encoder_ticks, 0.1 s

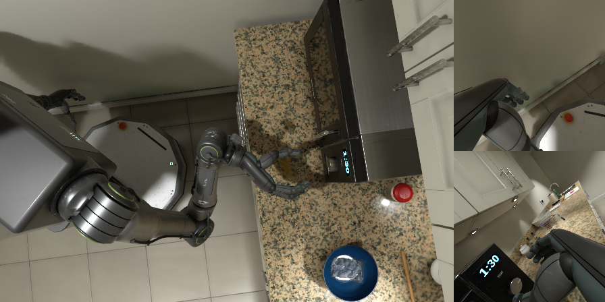R joints 0 24 140 -60 -105 125, 432 -572 1108, 75 -63 -22, -63 -77 7, 72, tips 18 11 148, 25 101 149, 4 101 149, -15 101 144, -32 103 130. L joints -37 6 85 27 -32 17, 125 293 489, -13 -47 -87, -76 -51 39, 114, tips 18 13 147, 25 -124 148, 5 -125 149, -15 -125 145, -33 -123 122. Torso joints 792. Camera 286 -434 2098, 6 5 -100, 61 -79 0
2050,2316,3643,1370,858,3466,72,18,11,148,25,101,149,4,101,149,-15,101,144,-32,103,130,1630,2116,3016,2357,1684,2241,114,18,13,147,25,-124,148,5,-125,149,-15,-125,145,-33,-123,122,792

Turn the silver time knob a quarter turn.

done
